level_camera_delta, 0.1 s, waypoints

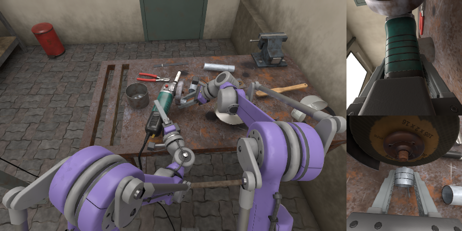R 43 648 553, -66 72 22, 28 -4 96, 35. L -65 569 455, -41 -1 91, -4 100 0, 60. Camera 665, 0 80 59, 100 0 0

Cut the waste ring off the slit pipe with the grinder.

R500499499500500500490 L501497499502499499490
